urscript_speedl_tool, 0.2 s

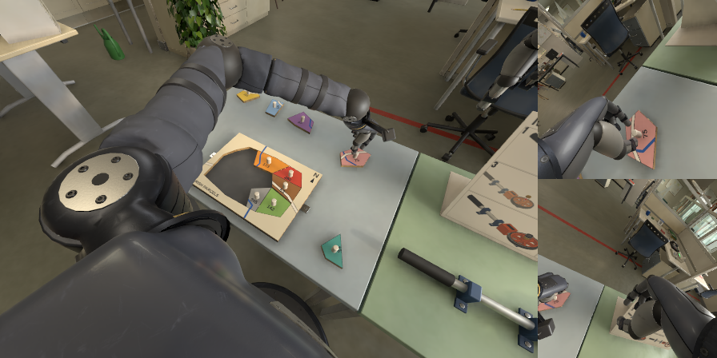R 389 225 332, 0 100 0, 71 0 70, 12, tips 15 28 124, 16 66 126, 6 43 74, -10 40 66, -21 39 60. L 290 504 473, 0 100 0, -82 0 -57, 12, tips 15 -27 125, 15 -66 126, 7 -43 74, -10 -40 66, -21 -39 59. Base. Head 45 55. Camera 556, 0 82 57, 100 0 0

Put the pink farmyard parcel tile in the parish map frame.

speedl(in_tool([0.000, 0.000, 0.000, 0.00, 0.00, 0.00]), a=5) # right
rq_move(223) # right
set_thumb([0.000, 0.000, 0.000]) # right
set_index([0.000, 0.000, 0.000]) # right
set_middle([0.000, 0.000, 0.000]) # right
set_ring([0.000, 0.000, 0.000]) # right
set_little([0.000, 0.000, 0.000]) # right
speedl(in_tool([0.000, 0.001, 0.066, 0.00, 0.00, 0.00]), a=5) # left
rq_move(245) # left
set_thumb([0.000, -0.016, 0.000]) # left
set_index([0.000, 0.014, 0.000]) # left
set_middle([0.000, 0.000, 0.000]) # left
set_ring([0.000, 0.000, 0.000]) # left
set_little([0.000, 0.000, 0.000]) # left
set_base([0.000, 0.000, 0.00])
set_head([0.00, 0.00])
